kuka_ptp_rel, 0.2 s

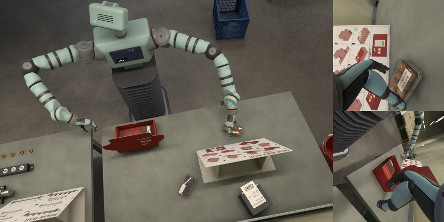R joints 106 92 -119 109 -43 37 71, 472 -299 943, 34 0 -94, 1 100 0, 40, tips 12 13 104, 18 66 105, 3 66 105. L joints 71 77 -98 61 -39 18 94, 599 549 843, 27 38 -89, -81 59 1, 81, tips 13 9 104, 18 -87 105, 3 -88 105. Torso joints 235. Base. Camera 1011 179 2096, -44 -1 -90, 17 98 -9

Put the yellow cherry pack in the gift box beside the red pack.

R: PTP_REL {A1 0.02, A2 -0.03, A3 -0.01, A4 0.00, A5 -0.01, A6 -0.02, A7 0.05}
R: GRIP(39.9)
L: PTP_REL {A1 -3.27, A2 -2.42, A3 3.68, A4 -4.45, A5 1.36, A6 1.85, A7 -4.14}
